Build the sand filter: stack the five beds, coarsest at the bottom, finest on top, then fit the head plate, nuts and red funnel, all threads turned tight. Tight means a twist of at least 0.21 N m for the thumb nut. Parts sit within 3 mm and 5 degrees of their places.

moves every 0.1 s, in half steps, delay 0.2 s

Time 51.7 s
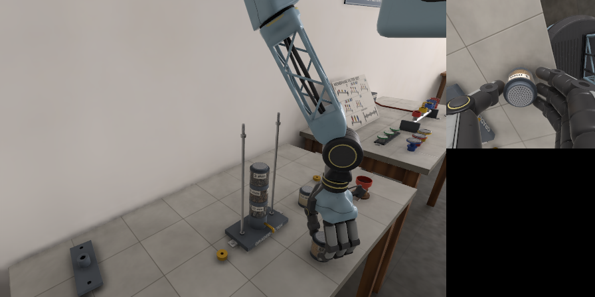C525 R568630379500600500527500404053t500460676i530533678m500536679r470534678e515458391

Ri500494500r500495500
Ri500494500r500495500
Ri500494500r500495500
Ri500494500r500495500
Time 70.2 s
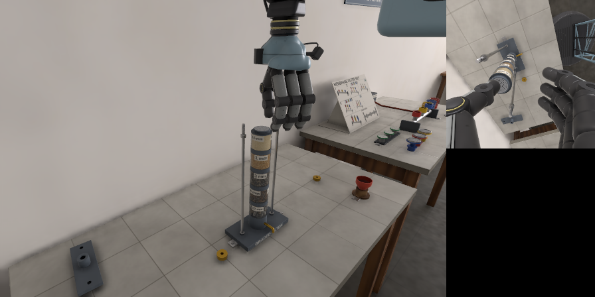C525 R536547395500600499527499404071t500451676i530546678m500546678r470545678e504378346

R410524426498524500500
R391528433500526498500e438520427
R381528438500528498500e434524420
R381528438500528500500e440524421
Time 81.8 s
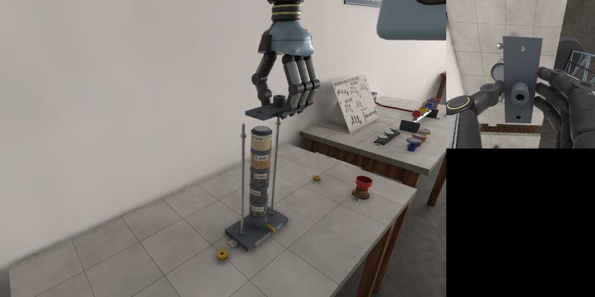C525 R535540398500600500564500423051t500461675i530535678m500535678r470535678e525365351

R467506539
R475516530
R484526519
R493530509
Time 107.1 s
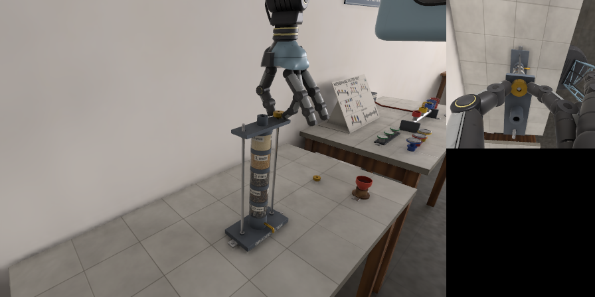C525 R540550418500600500568500427024t500473675i530611668m500520677r470612667e513383361

R498498500500594498500r500492505
R500498500500592500500
R500498500502592500500
R500498500500592500500
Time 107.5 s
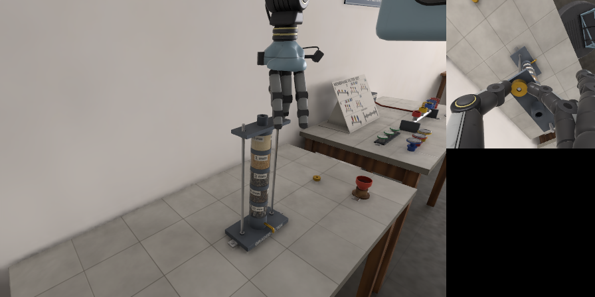C525 R540550418500600499497499400024t500473675i530601674m500520677r470601674e503389357

R500498500500592500500
R500498500500592500500r500501499
R500498500500590500500
R500498500500588500500
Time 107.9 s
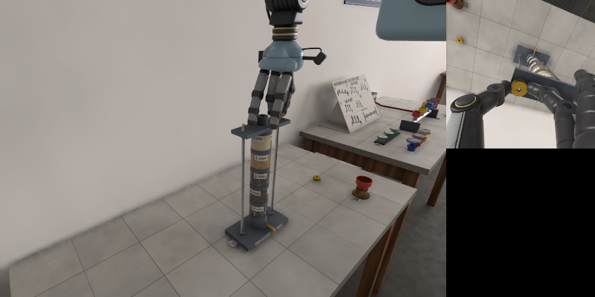C525 R539550418500600500437499422024t500473675i530600675m500520677r470598676e497394354

R500498500500588500500r500498500
R500498500500590500500
R500498500500590500500r500497501
R500498500498588500500
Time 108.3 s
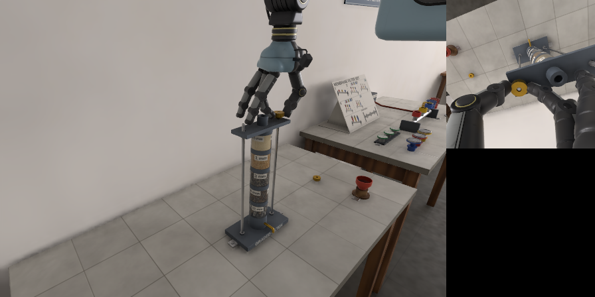C525 R539550418500600500403500475024t500473675i530600675m500519677r470598675e491399351

R500498500498588500500
R502498500500590500500
R502498500500590500500
R500498498500588500500
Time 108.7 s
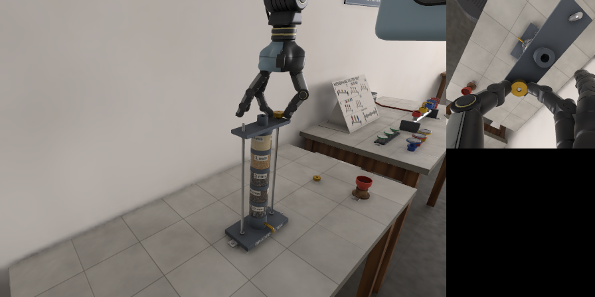C525 R539550418500600500407500537024t500473675i530600675m500520677r470595676e487404349

R502498498500588500500
R502498498500588500500
R500498498500590500500
R500498498500590500500
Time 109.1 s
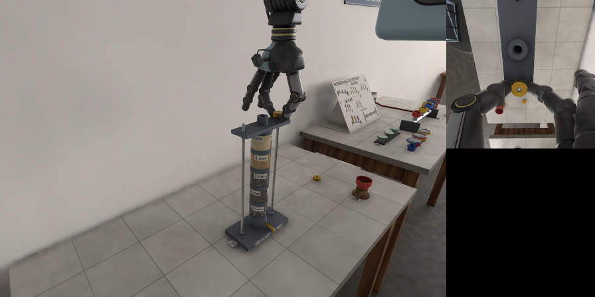C525 R539550419500600500441500580024t500473675i530600675m500520677r470595676e484407347

R500498498500588500500
R500498498498566500500
R500496498498534500500
hold
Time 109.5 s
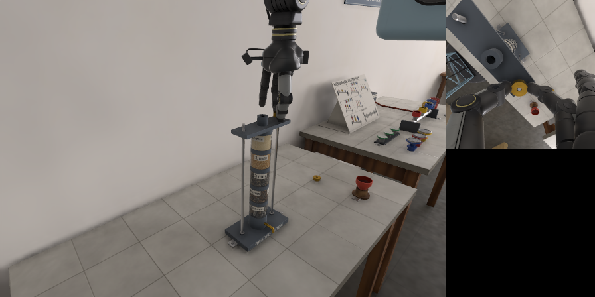C525 R540550419500600500508499600024t500473675i530600675m500520678r470595676e482411346

hold
Rm500479492r500499500
R498498498500498500500t500506498m500490497
R498498498500496500500t500499500m500499500r500501500
Rm500501500r500501500
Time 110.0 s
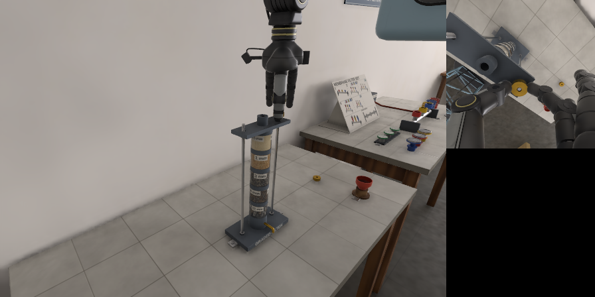C525 R540550419500600500523500597024t500473675i530600675m500520678r470595676e481412346

R500498498500492502500t500499500
R500496498500464502500t500499500m500500499e502494500
R500494498500432500500t500498500m500500499
R500492498500414500500t500495500i500503498m500504499r500503498
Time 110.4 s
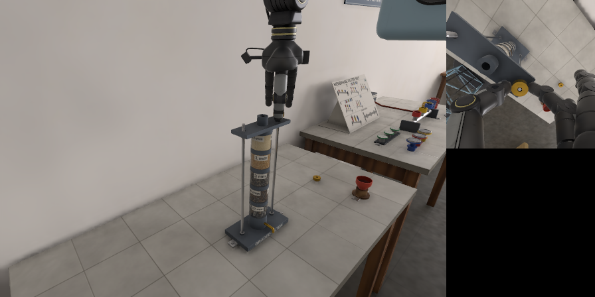C525 R540550419500600500520500598028t500472675i530600675m500523679r470596676e481411346

R500492498500412500500i500513492m500507499r500516491
R502494498500412500500t500497500i500519487m500507500r500517491
R500496500500410500500t500500501i500519487m500504500r500516490
R500498500500410500500t500501500i500512490r500514490
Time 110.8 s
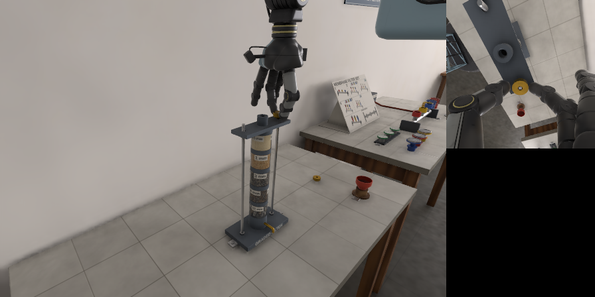C525 R539548418500600500467500594034t500469676i530603673m500526678r470599674e483408346

R500498500500412500500i500508493r500512490
R502498500500412500500r500510492
R500500500500412500500
R502500500500410498500i500502499
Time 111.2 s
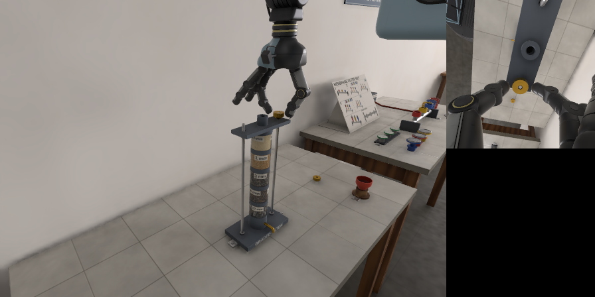C525 R540548418500600500417500556039t500468676i530621660m500530678r470619662e487403348

R500500500500410500500
R500500500500412500500e517480507
R502500498500412500500
R502498500500412500500
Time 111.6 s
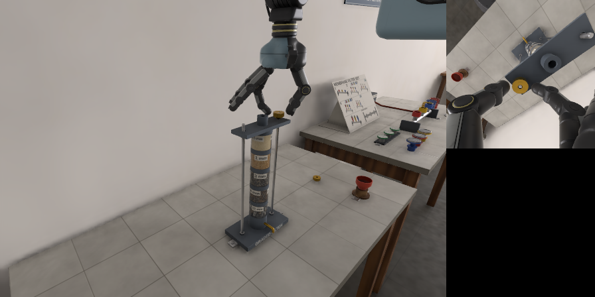C525 R539548418500600500400500496038t500469676i530625657m500530678r470624657e491398350

R500498500500412500500
R500500500500410500500
R500500500500408500500
R502500500500408500500
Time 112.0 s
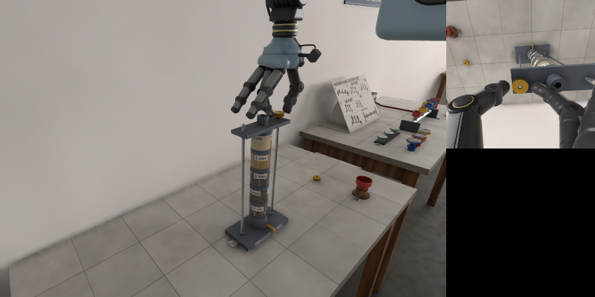C525 R540548418500600500417500445038t500469676i530625657m500530678r470624657e496394352

R502500500500408500500
R502500500500408500500
R500498500500406500500
R500498500500406500500
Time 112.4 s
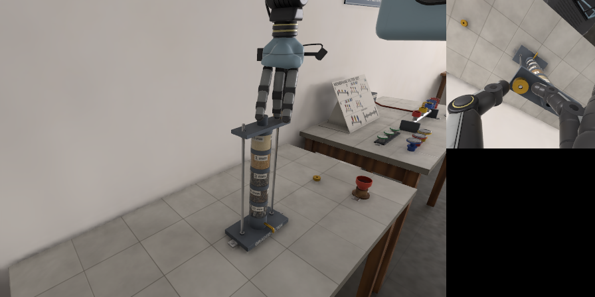C525 R540548418500600500467500405038t500469676i530625657m500530678r470624657e503388355

R502500500500404500500
R502500500500404500500
R500500500500402500500
R500498500500398500500
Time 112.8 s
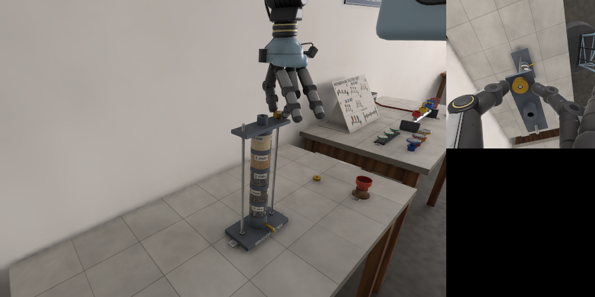C525 R540548418500600500541500409038t500469676i530625657m500530678r470624657e511383359

R500500500500396500500
R500500500498394500500
R502500500498392500500
R502500500500388500500
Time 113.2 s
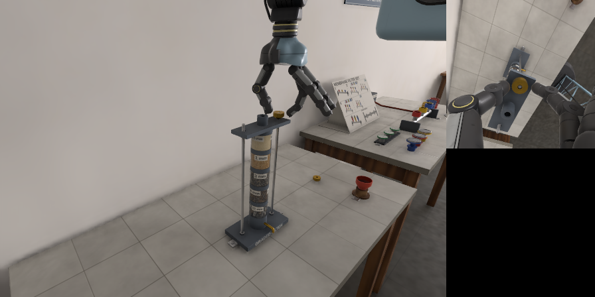C525 R540548418500600500591500459038t500469676i530625657m500530678r470624657e521378363

R500498500500384502500
R500502500500380502500
R500510502500380500500
R500512500500402500500
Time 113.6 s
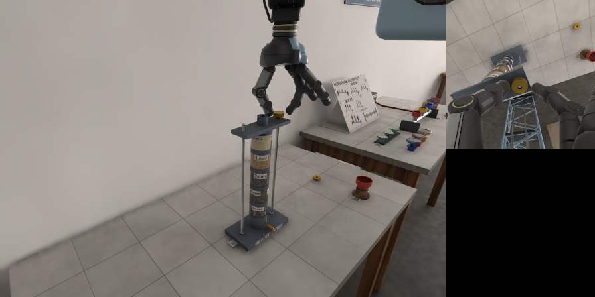C525 R540548418500600500593500537038t500469676i530625657m500530678r470624657e532375367

R500508500500448500500
hold
R500498500500500500500
R500498500
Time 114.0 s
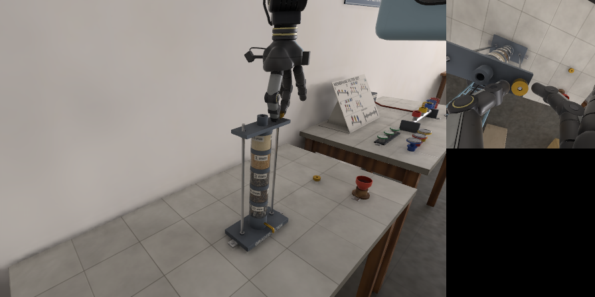C525 R540550418500600500551500586038t500469676i530625657m500530678r470624657e541374371

Rt500503500m500498500
Rt500505500m500496500
R500500500500502500500
R500500500500504500500t500504500m500496500
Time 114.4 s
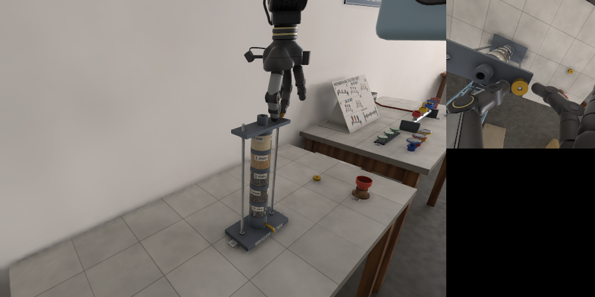C525 R540550418500600500550500586038t500469676i530625657m500530678r470624657e541374371

Rt500499500m500496500
R500500500500502500500t500499500
R500500500500522500500m500496500
R500500500500564500500m500496501
